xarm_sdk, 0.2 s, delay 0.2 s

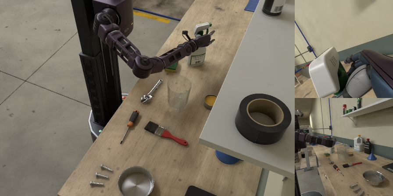R 513 149 205, -24 94 -25, 93 29 21, 57, tips 13 -9 103, 18 89 104, 4 33 86, -8 32 88, -24 88 86. Camera 822 -1199 1187, -29 60 -75, 90 44 -1
arm.set_servo_cartesian([512.9, 148.9, 205.0, 140.2, -71.1, 145.6])
arm.set_gripper_position(602)
arm.move_thumb(12.9, -8.7, 103.2)
arm.move_index(17.7, 89.0, 104.3)
arm.move_middle(3.8, 32.9, 86.2)
arm.move_ring(-8.3, 31.6, 88.1)
arm.move_little(-23.7, 88.0, 85.6)

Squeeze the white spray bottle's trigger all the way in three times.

arm.set_servo_cartesian([508.5, 146.7, 200.1, 156.3, -71.5, 131.0])
arm.set_gripper_position(838)
arm.move_thumb(11.7, -13.1, 102.2)
arm.move_index(17.8, 89.0, 104.3)
arm.move_middle(4.9, 78.0, 103.4)
arm.move_ring(-12.5, 71.8, 101.9)
arm.move_little(-23.7, 87.8, 85.8)
